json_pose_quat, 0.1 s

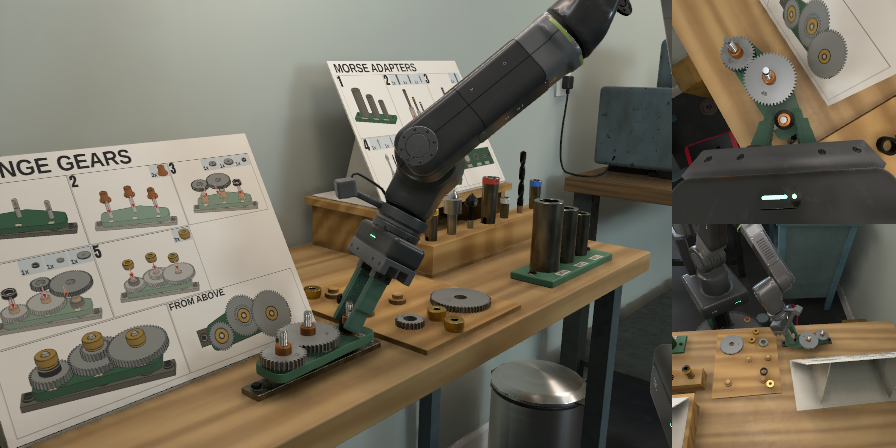R 575 107 41, 40 28 -87, 57 -82 0, 28. Camera 374 917 365, 25 -94 -23, -97 -26 0
{"arm": {"position": [0.575, 0.107, 0.041], "rotation": [0.076, -0.923, -0.288, -0.242], "gripper": 0.028}}

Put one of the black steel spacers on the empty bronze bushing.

{"arm": {"position": [0.575, 0.108, 0.042], "gripper": 0.043}}
